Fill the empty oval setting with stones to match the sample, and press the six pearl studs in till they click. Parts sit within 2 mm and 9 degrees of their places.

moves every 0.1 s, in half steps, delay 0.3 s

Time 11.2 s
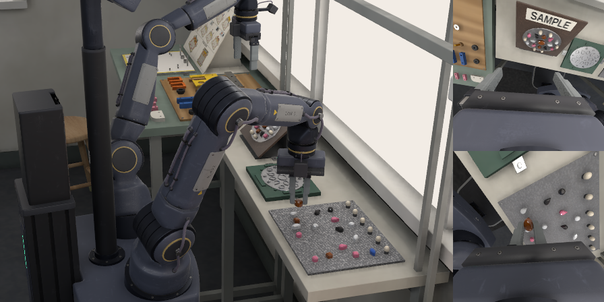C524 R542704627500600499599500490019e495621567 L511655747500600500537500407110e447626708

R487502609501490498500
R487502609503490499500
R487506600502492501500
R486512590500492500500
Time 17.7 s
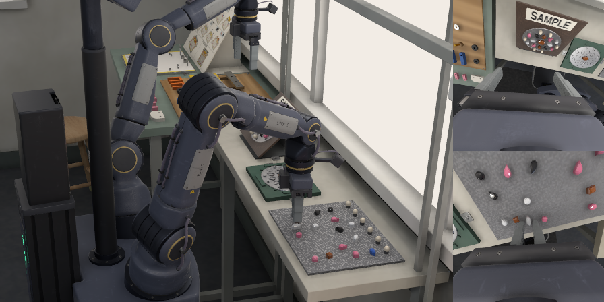C524 R540712614500600500506500400017e487619565 L511655747500600500537500407110e447626708

hold
R498502499
R498502499500500500483
hold
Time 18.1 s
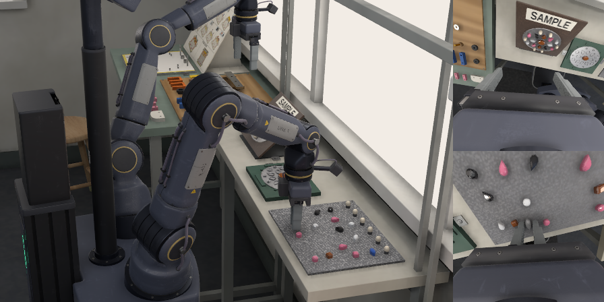C524 R540716614500600500505500400017e488619565 L511655747500600500537500407110e447626708

R498500499
hold
hold
hold
R498478499
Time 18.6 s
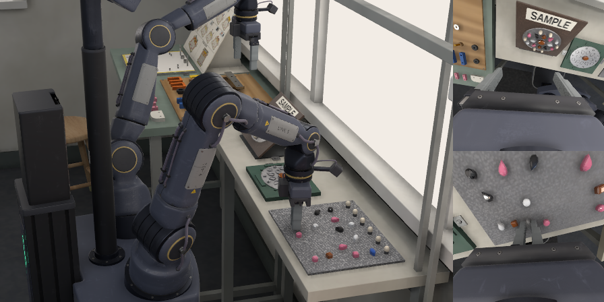C524 R540716614500600500505500400011e489619566 L511655747500600500537500407110e447626708

R497456501501498498500
R497452512501488498500
R497462524500478500500
R495476539499470502500
R493484550500464500500
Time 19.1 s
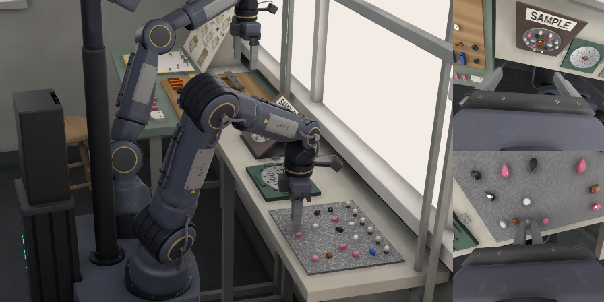C524 R540711614500600500505500400010e487619564 L511655747500600500537500407110e447626708

R492492559500462500500
R493498564502462501500
R492502566502462501500
R493502564500462500500
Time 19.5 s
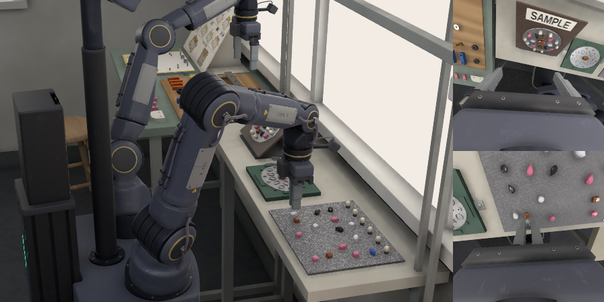C524 R539705623500600500529500404010e489619568 L511655747500600500537500407110e447626708

R492502563501462498500
R492502563501462498500
R492502566500462500500
R493502564500464500500
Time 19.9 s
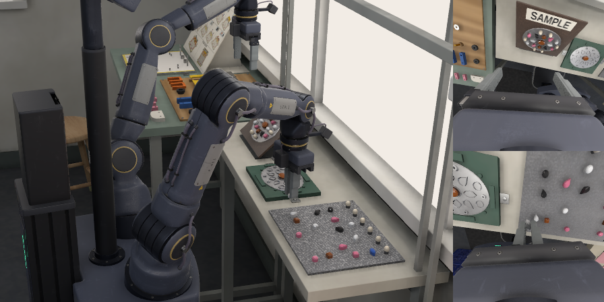C524 R538705635500600500551500414010e493620574 L511655747500600500537500407110e447626708

R492500563502464501500
R493500561503462499500
R493502564501462498500
R493502564500462500500
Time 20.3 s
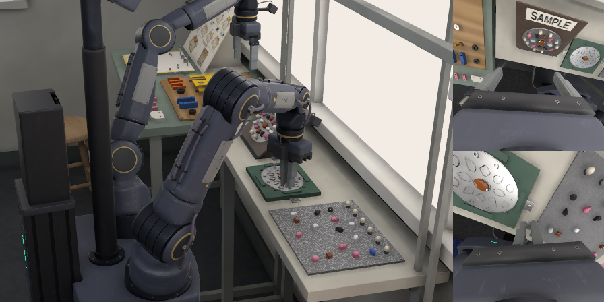C524 R537705651500600500575500434010e500623586 L511655747500600500537500407110e447626708

R493502564500462500500
R493500564500462500500
R493502561501462498500
R493502561503462499500
